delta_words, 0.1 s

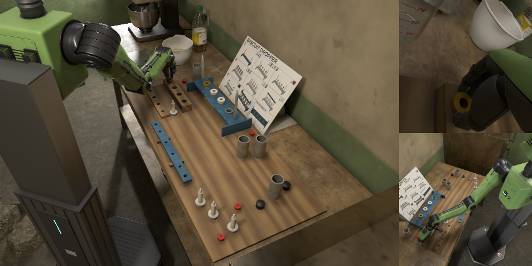R -152 901 1430, 10 100 0, 5 0 100, 30, tips 15 24 124, 24 69 126, 6 69 125, -10 41 66. Base. Camera 969, 0 66 75, 100 0 0

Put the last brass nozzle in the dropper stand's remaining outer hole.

R down 1 tipaway 0 close 17t502517496i499493498m500492497r500500497 B500500500
